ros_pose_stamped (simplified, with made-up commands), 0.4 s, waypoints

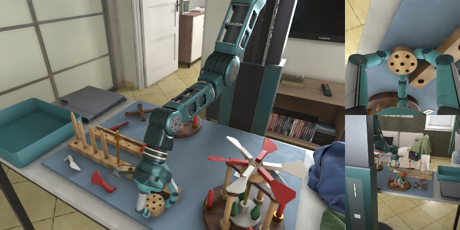R 563 -72 30, 0 0 -100, -100 -4 0, 51, tips 0 -34 152, 29 17 152, -30 17 152. Base. Camera 892 179 566, -74 -43 -52, -51 86 1
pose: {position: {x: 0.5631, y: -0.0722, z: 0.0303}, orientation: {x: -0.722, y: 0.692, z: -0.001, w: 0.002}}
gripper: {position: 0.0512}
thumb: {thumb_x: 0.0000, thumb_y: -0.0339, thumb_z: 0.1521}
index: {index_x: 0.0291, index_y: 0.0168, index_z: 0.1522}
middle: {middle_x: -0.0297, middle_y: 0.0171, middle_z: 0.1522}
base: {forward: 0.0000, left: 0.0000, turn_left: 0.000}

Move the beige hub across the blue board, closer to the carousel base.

pose: {position: {x: 0.5466, y: -0.0631, z: 0.0774}, orientation: {x: -0.779, y: 0.625, z: 0.032, w: -0.047}}
gripper: {position: 0.0365}
thumb: {thumb_x: 0.0000, thumb_y: -0.0172, thumb_z: 0.1466}
index: {index_x: 0.0071, index_y: 0.0034, index_z: 0.1427}
middle: {middle_x: -0.0068, middle_y: 0.0038, middle_z: 0.1426}
base: {forward: 0.0001, left: 0.0000, turn_left: 0.000}
